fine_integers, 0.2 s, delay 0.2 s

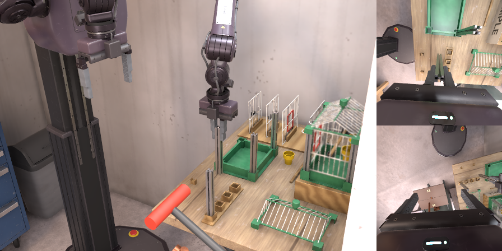R 405 -183 479, 0 0 -100, 0 100 0, 110. L 462 165 204, 0 0 -100, 99 17 0, 18. Base. Camera 1199 -756 863, -61 64 -47, 74 67 -4
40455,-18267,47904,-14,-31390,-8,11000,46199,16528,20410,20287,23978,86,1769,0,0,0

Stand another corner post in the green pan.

40453,-18260,47899,-16,-31394,-14,11000,40864,23319,20314,20337,24013,63,0,-1,-13,-5
